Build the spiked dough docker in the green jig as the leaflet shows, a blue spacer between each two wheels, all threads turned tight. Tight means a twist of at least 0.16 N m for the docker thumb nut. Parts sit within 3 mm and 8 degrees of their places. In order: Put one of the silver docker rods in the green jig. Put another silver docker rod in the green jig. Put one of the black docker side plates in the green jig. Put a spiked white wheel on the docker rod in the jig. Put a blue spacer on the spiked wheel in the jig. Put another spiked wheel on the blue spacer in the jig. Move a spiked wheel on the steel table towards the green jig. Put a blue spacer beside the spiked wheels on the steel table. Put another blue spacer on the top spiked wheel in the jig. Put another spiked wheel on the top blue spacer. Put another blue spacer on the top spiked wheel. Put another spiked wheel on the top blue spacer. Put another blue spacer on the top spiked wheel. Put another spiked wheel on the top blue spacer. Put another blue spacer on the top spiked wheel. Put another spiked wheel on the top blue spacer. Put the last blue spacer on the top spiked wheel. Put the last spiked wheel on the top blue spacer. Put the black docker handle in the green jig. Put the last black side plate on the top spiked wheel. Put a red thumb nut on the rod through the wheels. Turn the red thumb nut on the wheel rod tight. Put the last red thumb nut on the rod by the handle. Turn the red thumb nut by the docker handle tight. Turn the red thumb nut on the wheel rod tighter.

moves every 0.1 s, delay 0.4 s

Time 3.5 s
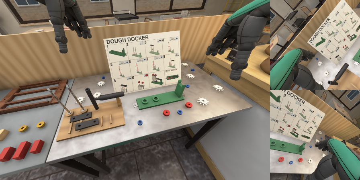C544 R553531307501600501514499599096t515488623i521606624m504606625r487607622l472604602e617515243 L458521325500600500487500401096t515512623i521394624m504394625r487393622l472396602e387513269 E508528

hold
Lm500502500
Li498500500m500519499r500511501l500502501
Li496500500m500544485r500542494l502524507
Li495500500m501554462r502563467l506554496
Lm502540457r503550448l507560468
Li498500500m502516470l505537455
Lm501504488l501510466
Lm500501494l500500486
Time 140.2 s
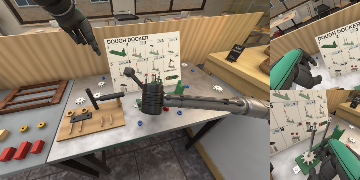C544 R510586326470590532572500569030t516516607i516578607m506543574r490540566l479539560e589549275 L463533342524597510538500407017t515475624i515430626m506457574r490460566l479461559e390518276 E508528

hold
R501498499
R508489497t501504499i501495500e507492498
R517479494500501500500e515487494
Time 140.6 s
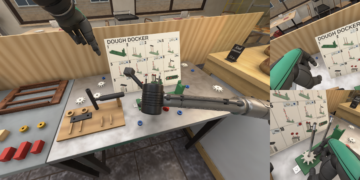C544 R510586326470590532572500569030t516516607i516578607m506543574r490540566l479539560e589549275 L463533342524597510538500407017t515475624i515430626m506457574r490460566l479461559e390518276 E508528

R526469492t501505499i500495500e522485488
R533463492500501500500t500504500i500496500e527484483
R541466498499502500500t500503500e531484477
R546473505t500502500e532487473
R549482515e530491470
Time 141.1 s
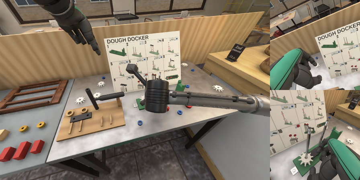C544 R515580324470590532573500568025t516519606i517574607m506543574r490540566l479539560e595544272 L463533341524597510538500407017t515475624i515430626m506457574r490460566l479461559e390518276 E508528

R549492521500501499500t500499500i500498500m500500499e526496471
R549497525500502500500t500502499i501495499m500500497r500500498l500501498e521497473
R549500525500502500500t501500500i500499500m500501500r501500500l501500500
R549500526t501501500i500502500m500500501r500500501
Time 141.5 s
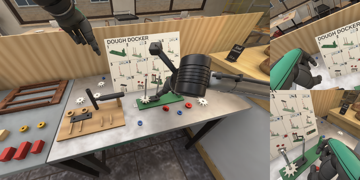C544 R532567324470590532574500567019t517523606i517570607m506543574r490540566l479539560e608539261 L463533342524597510538500407017t515475624i515430626m506457574r490460566l479461559e390518276 E508528

R548502527500502500500t500500501r500500501l500500501
R544509530
R538518533501502499500
R528529534501502499500e496507506
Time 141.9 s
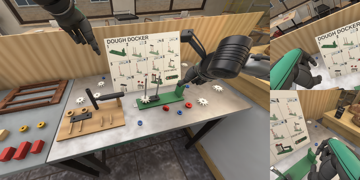C544 R553566335471590532576501566017t517524606i517568607m506544573r490540565l479539559e616538251 L463533342524597510538500407017t515475624i515430626m506457574r490460566l479461559e390518276 E508528

R517538533e492509512
R510542530500502500500
R506543525
R502539516
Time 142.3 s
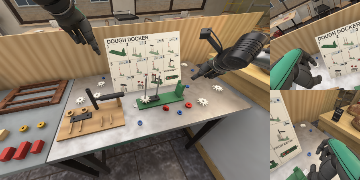C544 R571571348473590533577500564018t517524607i517570607m506544574r490540566l478539560e617540249 L463533342524597510538500407017t515475624i515430626m506457574r490460566l479461559e390518276 E508528

R500532508
R498518502
R498506500
hold
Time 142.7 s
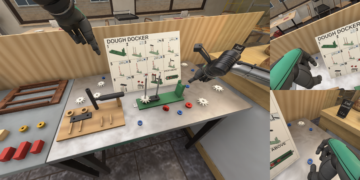C544 R576589359473591532578501563018t517524607i517570607m506544574r490540566l478539560e612546254 L463533341524597510538500407017t515475624i515430626m506457574r490460566l479461559e390518276 E508528

hold
R502508504
R504516508
R503518506
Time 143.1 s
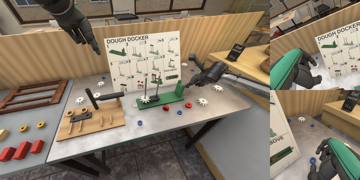C544 R576595361473591533578501562018t517524607i517570607m506544574r490540566l478539560e612548255 L463533342524597510538500407017t515475624i515430626m506457574r490460566l479461559e390518276 E508528

R501514502e498501502
R500508500e499500501
hold
hold
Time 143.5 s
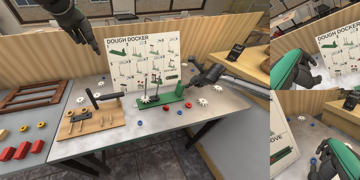C544 R577600363473591533578501562018t517524607i517570607m506544574r490540566l478539560e610550256 L463533342524597510538500407017t515475624i515430626m506457574r490460566l479461559e390518276 E508528

hold
Rt500506500i500495501
Rt501511500i501489501
Rt500503499i500499499
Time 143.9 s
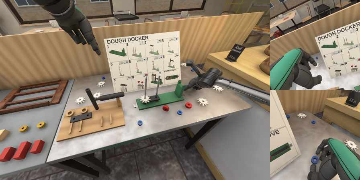C544 R577603363473591533578501562018t517524607i517570607m506544574r490540566l478539560e610550256 L463533342524597510538500407017t515475624i515430626m506457574r490460566l479461559e390518276 E508528

Rt501503498i501498498m500500498r500500498l501500498
Rt500495499i501497499m500500501r500500499l501500500
Rt500498499i501494499m500500499r500500499l500500499
Rt500501499i501493498m500500497r500500497l500500497
Rt500503501i500498501m500500501r500500501l500500501
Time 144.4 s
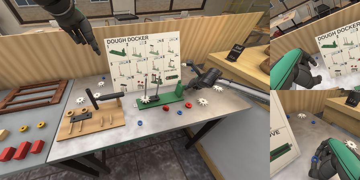C544 R577603363473591533578501562009t517530606i518565607m506543574r490540566l479539559e610550256 L463533342524597510538500407017t515475624i515430626m506457574r490460566l479461559e390518276 E508528

Rt500500501i499501501m500500502
Rt500501499i500498499m500500501r500500501l500500501
Rt500503498i501495498m500500497r500500497l500500497
Rt500502499i500497499l501500497
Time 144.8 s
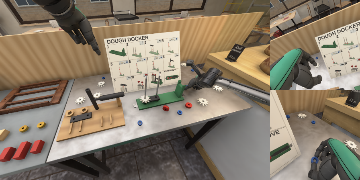C544 R577603363473591533578501562008t518529606i519561607m506543572r490540564l479539557e610550256 L463533342524597510538500407017t515475624i515430626m506457574r490460566l479461559e390518276 E508528

R500495500t500501499i500498499m500500497r500500497l501500497
R500486500m500500497r500500497l500501498
R497475499m500500497l500501498
R492468496t500503499i501496499m500500497r500501498l500501498
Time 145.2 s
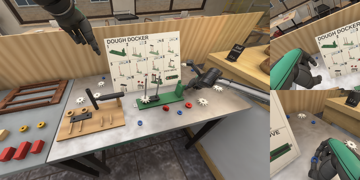C544 R577603363473591533578501562008t518530606i518561608m506543571r490540563l479539557e610550256 L463533342524597510538500407017t515475624i515430626m506457574r490460566l479461559e390518276 E508528

R485462493
R481457492500500499500i501495498m500501498r500501499l500501499e500484504
R478454491i501494497m500501498r499501498l500501499e498482506
R478453490t500503498m500501498l500501498e497483507
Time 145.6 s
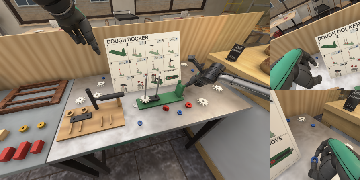C544 R575594362473590533578501562008t518530606i518561608m506543568r490540560l479540554e611548256 L463533342524597510538500407017t515475624i515430626m506457574r490460566l479461559e390518276 E508528

R478453490t499504498i501493497m500501498r500501498e495485509
R477454489e494485510
R472457488m500500498r500501499l500500499e491484512
R466464485e488485514
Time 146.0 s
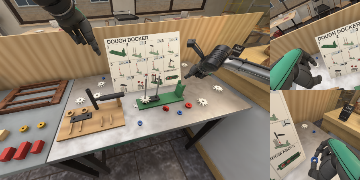C543 R567575359474590534578499562008t518530607i518561608m506544565r490541558l478542552e610541258 L463534342524597510538500407017t515475624i515430626m506457574r490460566l479461559e390518276 E508528

R459473482
R456484480
R454492480
R452497479
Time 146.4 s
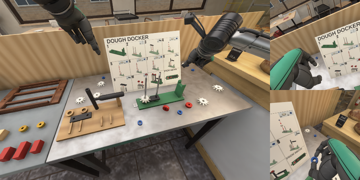C544 R555557353474590534578500562008t518530607i518561608m506545563r490542557l478542551e607534263 L463533341524597510538500407017t515475624i515430626m506457574r490460566l479461559e390518276 E508528

R452499478e475495519
R452500478e472494519
R453500479e470493518
R455500480e471484515
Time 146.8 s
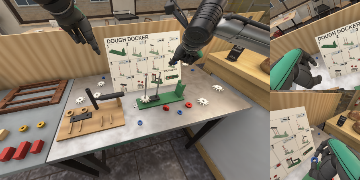C544 R536553345474590534578500562008t518530607i518561608m506545562r490542556l478542551e599533270 L463533341524597510538500407017t515475624i515430626m506457574r490460566l479461559e390518276 E508528

R464503484e476477510
R478508489e486484505
R489509495e492496503
R496505498e497500501
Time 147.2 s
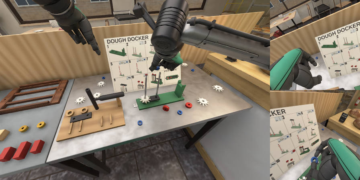C544 R516553336474590534578500562008t518530607i518561608m506545562r490542556l478542551e587529278 L463533342524597510538500407017t515475624i515430626m506457574r490460566l479461559e390518276 E508528

hold
hold
hold
hold
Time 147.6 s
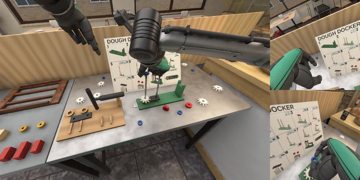C544 R509556333474590534578500562008t518530607i518561608m506545562r490542556l478542551e583525279 L463533342524597510538500407017t515475624i515430626m506457574r490460566l479461559e390518276 E508528

hold
R501500500
hold
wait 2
R501500500
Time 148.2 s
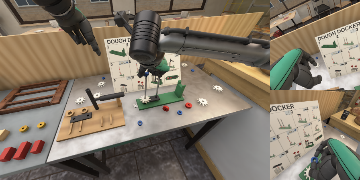C544 R509556333474590533578500562008t518530607i518561608m506545562r490542556l478542551e583525279 L463534342524597510538500407017t515475624i515430626m506457574r490460566l479461559e390518276 E508528

R502500500
R502501500
R501503500
R500505500
R500506499
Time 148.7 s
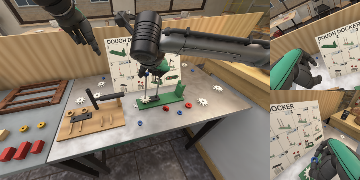C544 R510556334473590533578500562008t518530607i518561608m506545562r490542556l478542551e583525279 L463534342524597510538500407017t515475624i515430626m506457574r490460566l479461559e390518276 E508528

R500505499
hold
hold
hold
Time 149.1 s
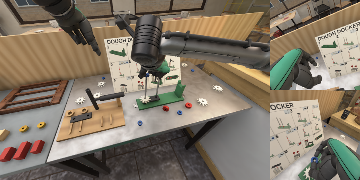C544 R510558333473590533578500562008t518530607i518561608m506545562r490542556l478542551e584526279 L463534342524597510538500407017t515475624i515430626m506457574r490460566l479461559e390518276 E508528

R500514500
R500530500
R500542500e501517501
R500547500e501518500
R500549500e500521500
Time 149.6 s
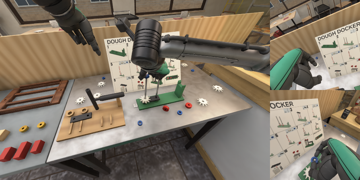C543 R510559334473590534578500562008t518530607i518561608m506545562r490542556l478542551e584528279 L463533342524597510538500407017t515475624i515430626m506457574r490460566l479461559e390518276 E508528

R500546499e499520500
R501536499
R500523500
R500511500
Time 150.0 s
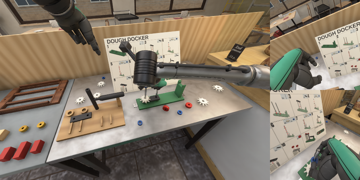C544 R510578334474591533578500562008t518530607i518561608m506545562r490542556l478542551e584535279 L463533342524597510538500407017t515475624i515430626m506457574r490460566l479461559e390518276 E508528

R500503499
hold
hold
hold
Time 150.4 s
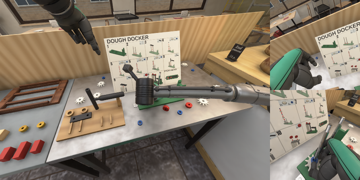C544 R510591333473590533578500562008t518530607i518561608m506545562r490542556l478542551e584540279 L463533341524597510538500407017t515475624i515430626m506457574r490460566l479461559e390518276 E508528

Rt500503498i501495497
Rt500501499i500498499
Rt500499500i500501500
Rt500498500
Rt500497500i500503500
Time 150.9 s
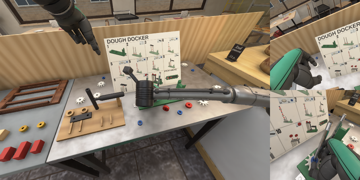C544 R510591333473590533578500562008t518530607i518561608m506545562r490542556l478542551e584541279 L463533342524597510538500407017t515475624i515430626m506457574r490460566l479461559e390518276 E508528

Rt500497500i500503500
Rt499495500i499507500m500500502r500499501l500499501
Rt498491501i498511500m500499506r500499504
Rt498489501i498513499m500498507l501498505
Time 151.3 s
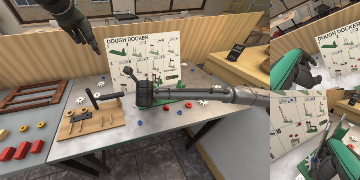C544 R510591333474590533578500562010t518529607i518562608m506545562r490542556l478542551e584541279 L463533341524597510538500407017t515475624i515430626m506457574r490460566l479461559e390518276 E508528

Rt498493500m500499507r500499503l501499503
Rt499497499m500500506r500498504l501498504
Rt500500499i500501500l501499503
Rr500499503
